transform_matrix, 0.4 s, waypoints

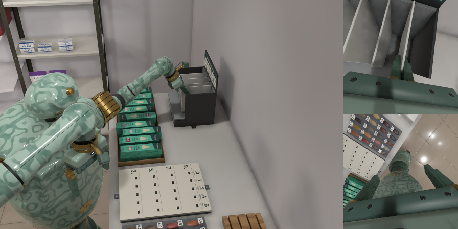R 333 -100 407, 0 0 -100, 0 -100 0, 110. L 141 761 151, 44 39 -81, 66 -75 0, 4. Base. Camera 890 -559 1140, -43 68 -60, 84 54 1
right matrix: 1.000 0.001 -0.002 0.333 0.001 -1.000 -0.001 -0.100 -0.002 0.001 -1.000 0.407; gripper: 0.110
left matrix: 0.606 0.662 0.442 0.141 0.531 -0.750 0.394 0.761 0.592 -0.003 -0.806 0.151; gripper: 0.004
base: 0.000 0.000 0.000

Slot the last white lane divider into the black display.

right matrix: 1.000 0.001 -0.003 0.333 0.001 -1.000 -0.001 -0.100 -0.003 0.001 -1.000 0.407
left matrix: 0.601 0.659 0.453 0.145 0.526 -0.752 0.397 0.761 0.602 0.000 -0.799 0.151; gripper: 0.000
